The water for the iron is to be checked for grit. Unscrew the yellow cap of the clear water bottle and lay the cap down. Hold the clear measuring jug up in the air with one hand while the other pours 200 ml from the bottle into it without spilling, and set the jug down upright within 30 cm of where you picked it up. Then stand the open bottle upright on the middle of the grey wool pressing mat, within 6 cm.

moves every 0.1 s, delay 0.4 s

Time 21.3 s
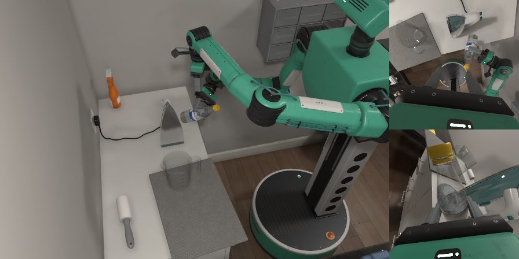C548 R504780527468535412432427496059e611788585 L503717508500600500520500598060e555674431

R499477480492501484500
R498477479492502484500
R499477480493502483500
R499476480493502483500
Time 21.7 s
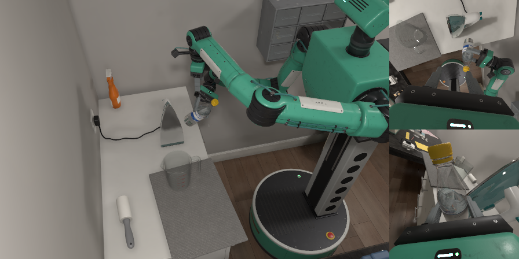C548 R505775523474531409418444504059e607788583 L503717508500600500520500598060e555674431

R498476480494502483500
R498477480495503483500
R498479481496503484500
R499482484497502486500
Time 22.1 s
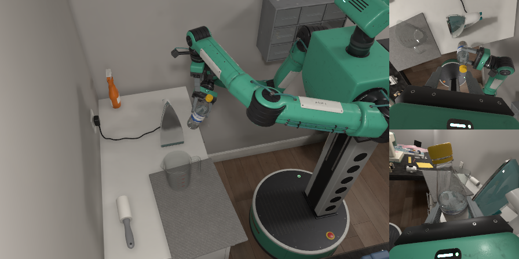C548 R504764513479527406405470512059e600788578 L503717508500600500520500598060e555674431

R500486488498501490500
R501492494499501495500
R501496498
R501498499499500500500
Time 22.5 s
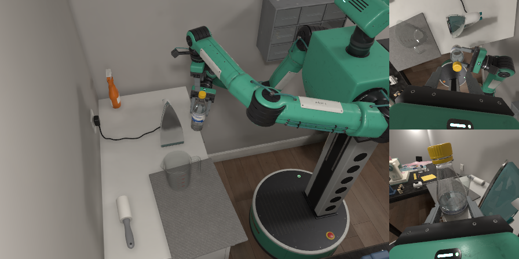C548 R503756505482527405402495517059e593786574 L503717508500600500520500598060e555674431

hold
hold
L501504498
L500511497500500500495
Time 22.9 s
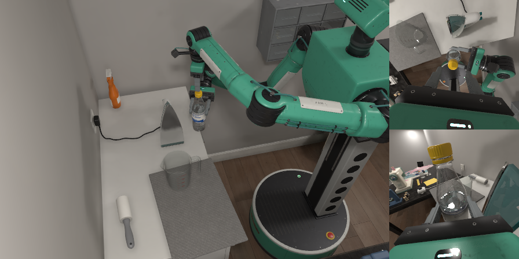C548 R503755504483527405402500518059e592786573 L503717508500600500520500598060e555674431

L499518497
L499521497500500500492
L500518498500500500493
R502498500 L502513498
